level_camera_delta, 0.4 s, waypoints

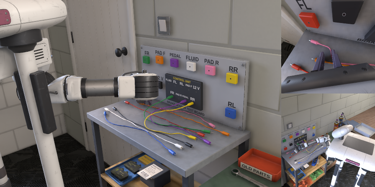R -6 556 1397, 27 71 65, 92 0 -38, 23. Camera 572, -2 34 94, 100 7 0

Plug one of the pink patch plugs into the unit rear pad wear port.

R487480495500485500501
